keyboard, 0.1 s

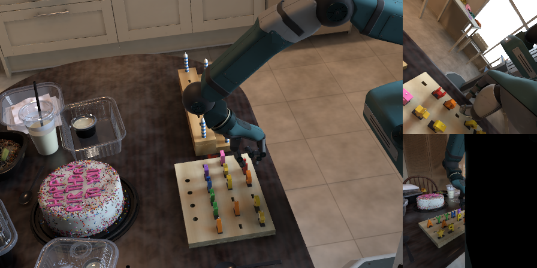R 69 914 998, 2 99 -12, 99 0 15, 8, tips 15 30 124, 15 64 125, 6 44 74. Base. Camera 1016, -4 63 77, 100 6 0

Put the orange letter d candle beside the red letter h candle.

> f15 w1
